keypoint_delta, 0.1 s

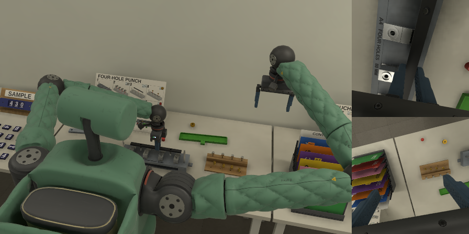R 389 784 1169, 0 100 0, -98 0 21, 110. L -72 1216 1422, 0 100 0, 22 0 98, 18. Base. Camera 1296, 1 59 81, 100 -2 0

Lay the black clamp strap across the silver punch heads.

R500500500500500500500500500 L500503499496501483503501518 B500500500
